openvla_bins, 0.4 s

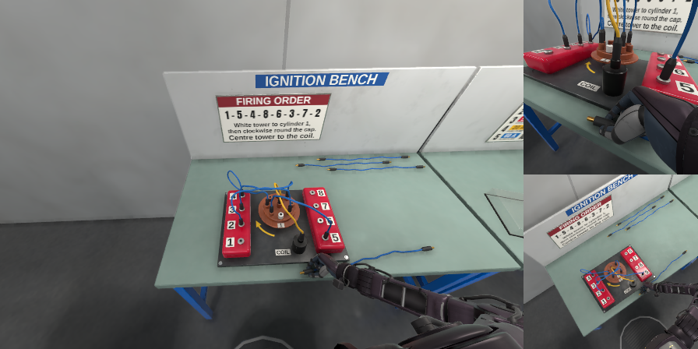R 170 335 702, -58 63 52, -14 -70 70, 4, tips 13 27 104, 13 49 105, 6 37 54, -8 34 49, -18 34 44. Base. Camera 1569, 0 -70 -71

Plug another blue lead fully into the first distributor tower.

126 117 118 134 132 124 0 128 128 128 128 128 128 128 129 127 128 129 127 128 128 127 128 128 128
